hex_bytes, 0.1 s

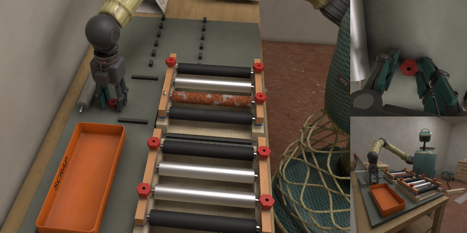R -184 770 880, 0 100 0, 95 0 -30, 42. Base. Camera 814, 0 69 73, 100 0 0

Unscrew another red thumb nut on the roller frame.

7FE8087D38008008009EE800800800
